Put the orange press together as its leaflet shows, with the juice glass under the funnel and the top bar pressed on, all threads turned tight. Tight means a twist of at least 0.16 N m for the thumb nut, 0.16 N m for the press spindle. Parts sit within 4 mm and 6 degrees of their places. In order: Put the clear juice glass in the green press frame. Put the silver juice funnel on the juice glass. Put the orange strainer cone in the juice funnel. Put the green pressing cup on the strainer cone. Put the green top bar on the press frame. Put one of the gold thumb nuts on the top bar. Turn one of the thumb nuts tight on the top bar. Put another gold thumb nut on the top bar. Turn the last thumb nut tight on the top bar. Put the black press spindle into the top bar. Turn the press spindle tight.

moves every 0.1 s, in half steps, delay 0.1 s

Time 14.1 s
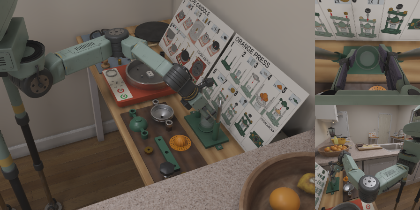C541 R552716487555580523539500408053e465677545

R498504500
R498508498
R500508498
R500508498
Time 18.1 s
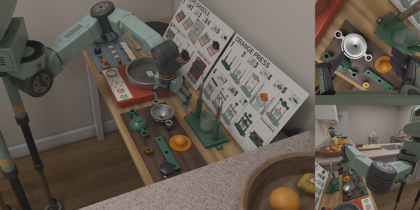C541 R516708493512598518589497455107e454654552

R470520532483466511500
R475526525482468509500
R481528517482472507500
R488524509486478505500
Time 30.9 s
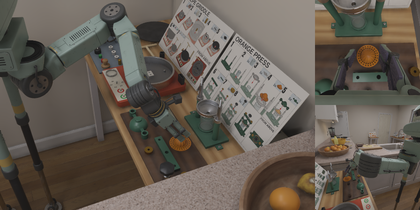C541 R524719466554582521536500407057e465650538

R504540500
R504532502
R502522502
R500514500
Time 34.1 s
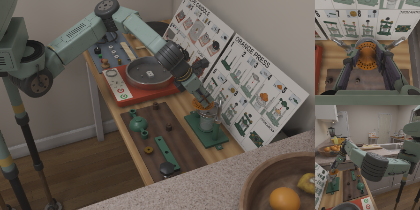C541 R546695484553582523538501408041e460648544

R523526509
R508520502
hold
R500502500
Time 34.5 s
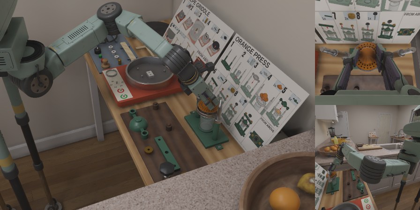C541 R550700486553581523538501408041e462651543

hold
hold
R500502500
R500504500
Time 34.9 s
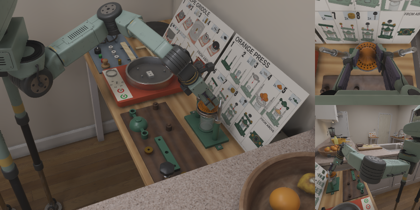C541 R550700486553581523538500408041e462651543

R498508500
R498510500
R500510500
R500508500
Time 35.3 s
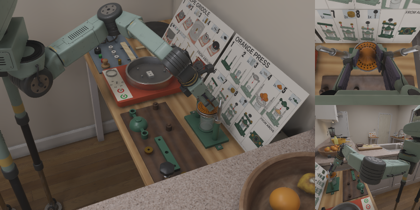C541 R550701486553581523538501408041e462652544

R500508498
R500508498
R500508500
R500508500
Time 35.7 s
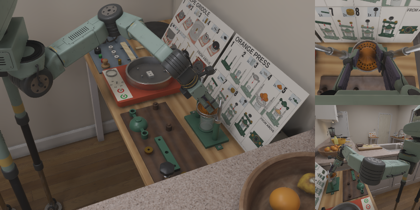C541 R550703486553581523538501408041e462653544

R500500500
hold
hold
hold
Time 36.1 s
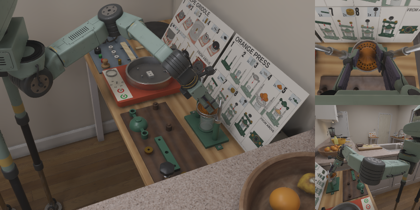C541 R550703486553581523538501408041e462653543

hold
hold
R500500500500500500510
R500500500500500500507
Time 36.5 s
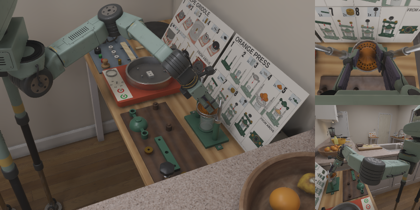C541 R550703486553581523538501408041e462653544

hold
hold
hold
hold
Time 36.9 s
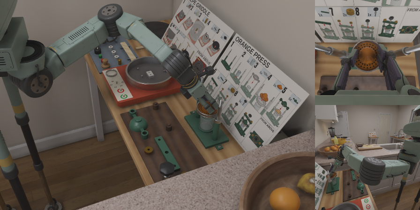C541 R550703486553581523538501408048e462653544

R498488500
R494476496498502500500
R477468489498508504500
R457468482497516510500
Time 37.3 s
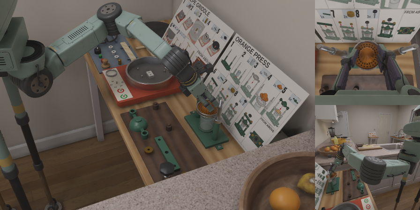C541 R549700485553582521537500407048e462652544

R437478478497524516500
R422492474495528520540
R417504479495532520540
R415512485497532522540
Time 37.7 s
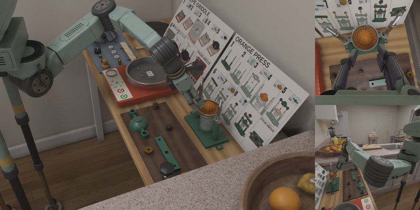C541 R535696480547588510520501402052e457650548

R414522497499532524535
R418528507501532524500
R419532517503532522500
R419536521503532522500
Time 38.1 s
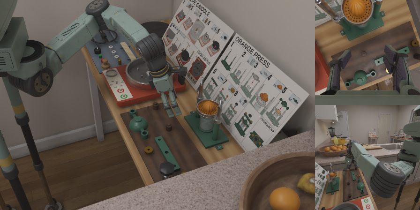C541 R517701480533594500495502400085e450653555

R417540525503532524500
R417542527503534524500
R421540525503532524500
R427540522505532522500e475534521
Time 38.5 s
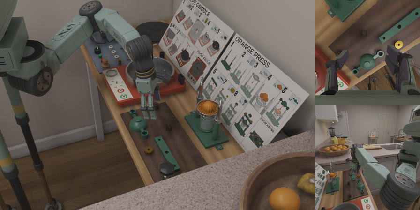C541 R499709485518598497470502404090e441659563

R441544519505532522500e487532513
R455544515505528520500
R472536510507520516500
R484526505505514510500
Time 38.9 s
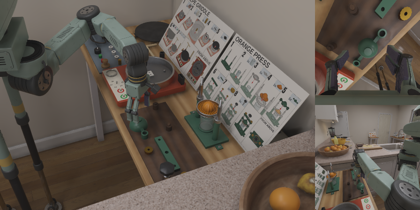C541 R487718489503600498450500413090e437665566

R494512502
R498504502
hold
hold
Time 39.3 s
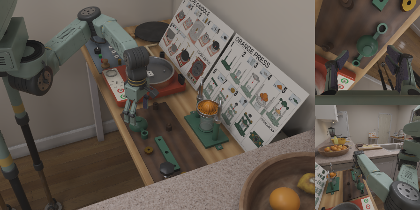C541 R486720489500600500447500415090e438666566

R500516500500500500494
R500532500
R500542500
R500544500
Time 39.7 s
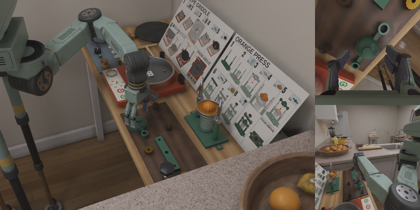C541 R486725489500600500447500415084e438667566

R500534500
R500522500
R500510498500500500500
hold
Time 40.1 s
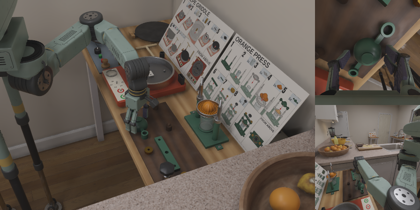C541 R486732489500600500447500415084e438671566

R500500500
R500500502500500500477
hold
R500500500
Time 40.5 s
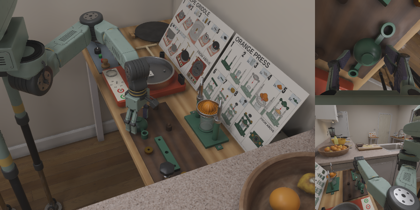C541 R486732489500600500447500415082e438671566

hold
hold
hold
hold
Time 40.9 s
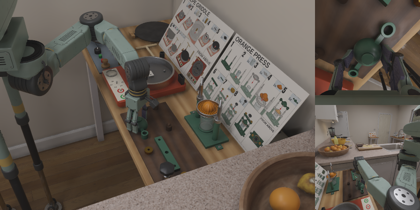C541 R486732489500600500447500415068e438671566

hold
R500500500500500500490
hold
hold
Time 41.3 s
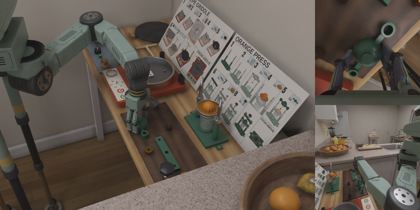C541 R486732489500600500447500415068e438671566

hold
hold
R502488500
R504472498
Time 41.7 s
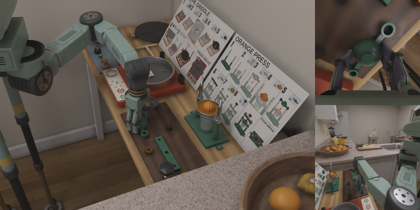C541 R486731489500600500447500415068e438671566

R514448497
R528428494
R548422491
R565424488
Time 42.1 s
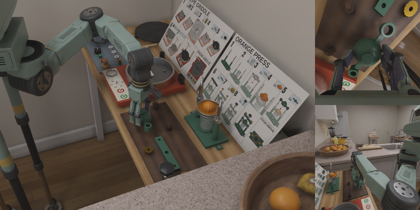C541 R491719488500600500447500415068e440666565

R575426488
R579426485
R583428485e551470451
R583430485
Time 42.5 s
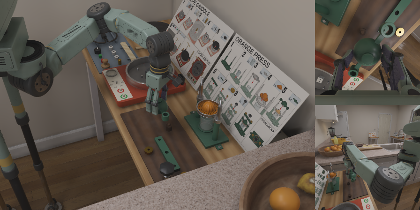C541 R507703486499600500447499415068e450657557

R579430485
R581428485
R582434489
R588436493
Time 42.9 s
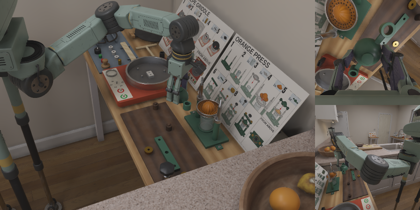C541 R525688483499600499447499415068e460651545

R588450501
R589464509
R579486518
R565504522
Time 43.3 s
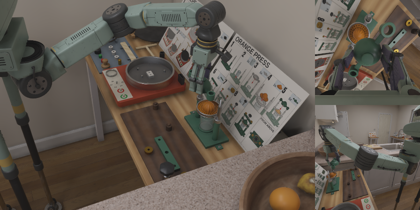C541 R544678483499600499447498415068e469646529

R539514518
R521516511
hold
hold
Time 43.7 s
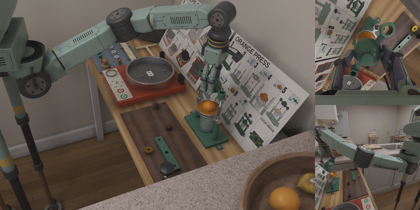C541 R551681486500600500447499415068e473647523

hold
R500500500
R502504500
R502506500
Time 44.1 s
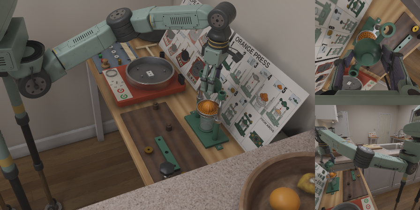C541 R551681486500600500447500415068e473647523

R500508500
R500510500
R500510500
R500510500
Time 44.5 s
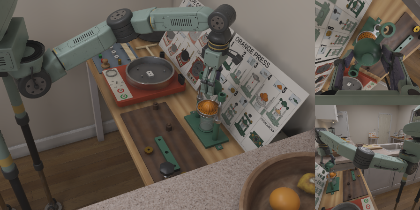C541 R551683486500600500447500415068e473648524

R498510500
R500510502
R500510500
R500510500
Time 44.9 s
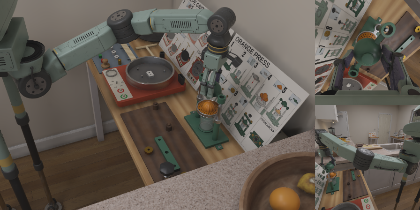C541 R551686486500600500447500415068e473649525

R500510500
R500510500
R500510498
R500510500
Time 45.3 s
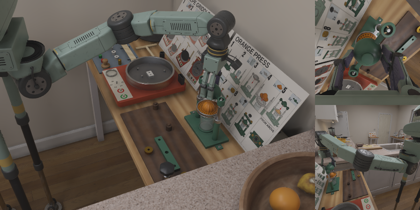C541 R551688486500600500447500415068e473650525

R498510500
R498510500
R500508500
R500506500
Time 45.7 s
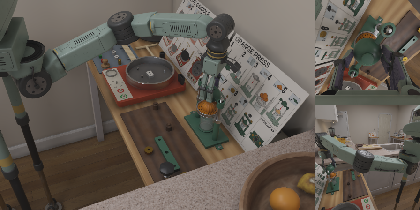C541 R551691486500600500447500415068e473652526

hold
R500500500
hold
hold
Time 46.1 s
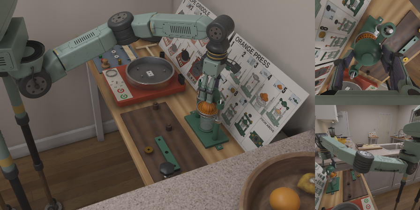C541 R551691486500600500447500415068e473652527

R500510500
R500524500
R500540500
R500550500
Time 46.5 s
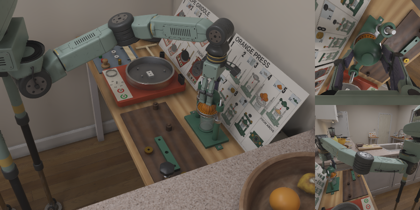C541 R551695486500600500447500415068e473653527

R500546500
R498534500
R498518500
R500510500
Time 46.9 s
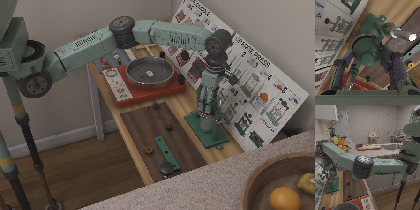C541 R551704486500600500447500415068e473658529

R500504500
hold
hold
R500502500500502500514
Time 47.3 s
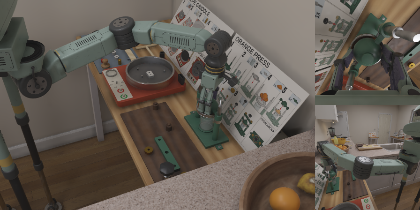C541 R551705486500600500447500415068e473659530

hold
hold
hold
hold
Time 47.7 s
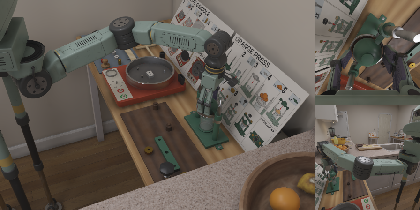C541 R551705486500600500446500416082e473659530

hold
hold
hold
R500488500
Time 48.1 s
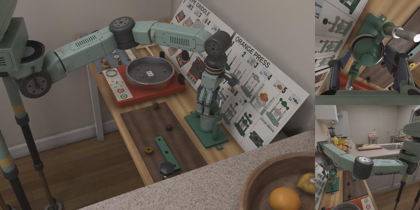C541 R551705486500600500446500416082e473659530

R498474500
R494454496
R486438493500502500500
R465440486500508500500
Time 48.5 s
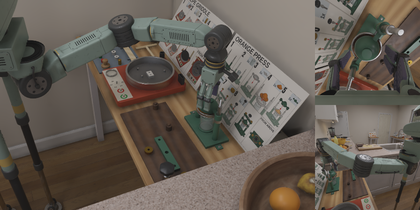C541 R550698486500600500446500416082e473656529

R445456477500516500500
R426478464500522502500
R417500455500526502463
R419524447500528502500e489520527
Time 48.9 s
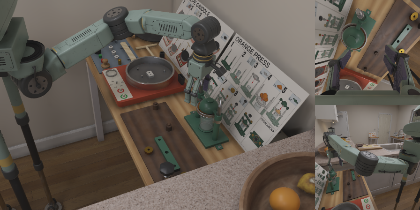C541 R537690480500600500435500424082e469651533

R426542440500528502500e499528516
R438558437500528502500
R448566437498526502500
R452570435498528502500
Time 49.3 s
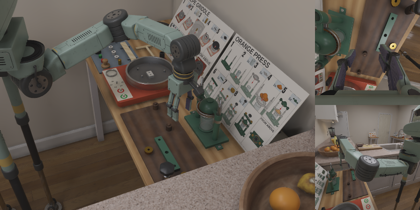C541 R522699467501600501421501439054e468655537

R456572438498528502500
R465570448500526500500
R474564461500522500500
R485546477498516500500
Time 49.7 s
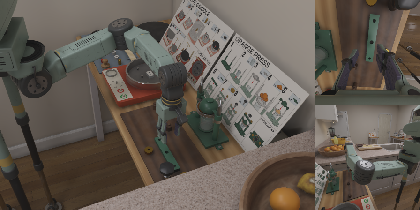C541 R514714455500600501411501455045e472662534

R491530486498512502500
R498514496
hold
hold
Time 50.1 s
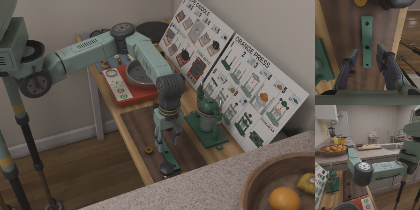C541 R512720452499600500408500462045e473666533

hold
R500514500500500498494
R500530500
R500542500
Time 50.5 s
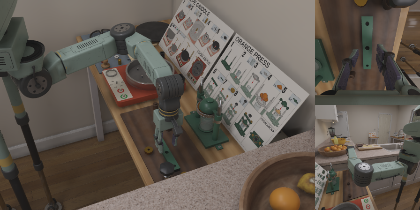C541 R512722452500600500408500462042e473666533

R500544500
R500536500
R500522502500498500500
R500510500
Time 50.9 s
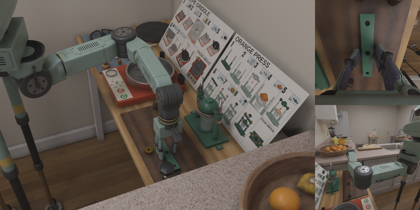C541 R513730452500600500408500462039e473671534

hold
R500500500
R500500500500500500478
hold
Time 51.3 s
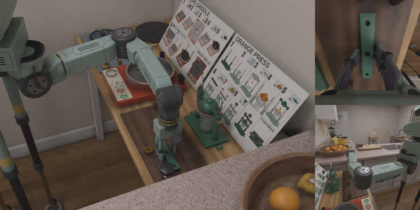C541 R512731452500600500408500461039e473671534

R500500500
hold
hold
hold
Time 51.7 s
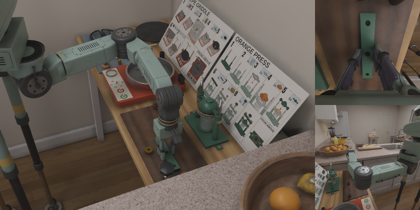C541 R512731452500600500408500461028e473671534

hold
hold
R500486502
R502470504
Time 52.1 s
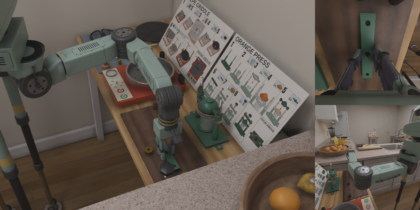C541 R512731452500600500408500461027e473671534

R509444510
R517426517
R528414530
R538412542
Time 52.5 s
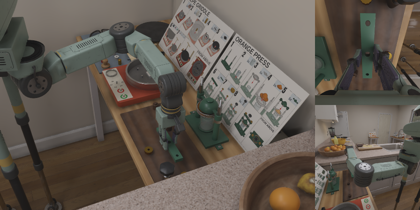C541 R515718455500600500408500461027e472666534

R545414550
R547416553
R547414555e484444499
R549414555e486440493
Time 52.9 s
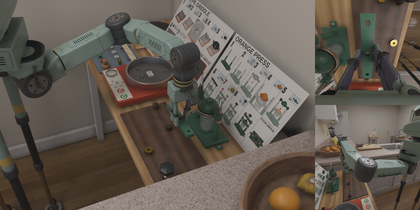C541 R525700466500600500408500461027e470657536

R551416553e493450484
R553424551
R563440551
R571454548
